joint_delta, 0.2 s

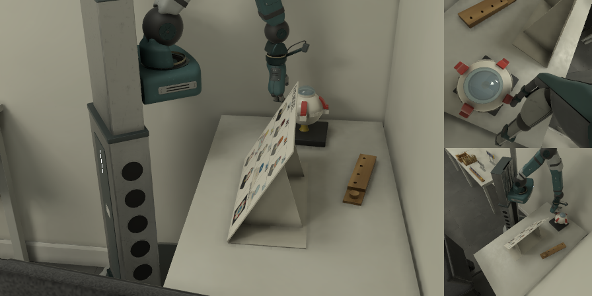R joints 5 30 132 18 128, 442 -15 126, 41 44 -80, -55 -58 -60, 42, tips 15 -12 123, 20 50 123, 5 40 64. Torso joints 679. Base. Camera -426 -1558 887, 34 81 -47, 92 -40 -2

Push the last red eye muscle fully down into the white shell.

R498467510525500502t500500500i500503500m500500500
